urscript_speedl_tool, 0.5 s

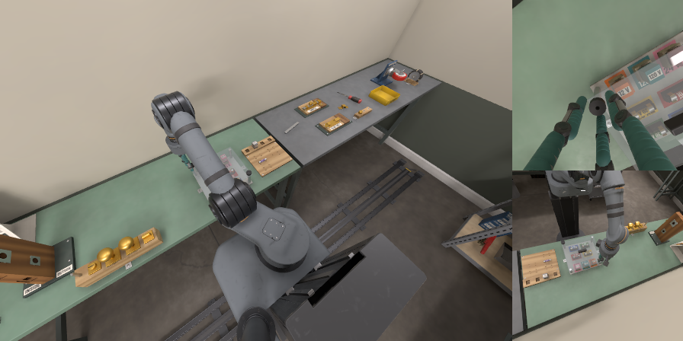R -336 746 549, 0 100 0, 71 0 71, 37. Base. Camera 840, 0 82 57, 100 0 0

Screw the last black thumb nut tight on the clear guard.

speedl(in_tool([0.001, 0.002, -0.002, 0.00, 0.01, -1.55]), a=5)
rq_move(181)
set_base([0.000, 0.000, 0.000])
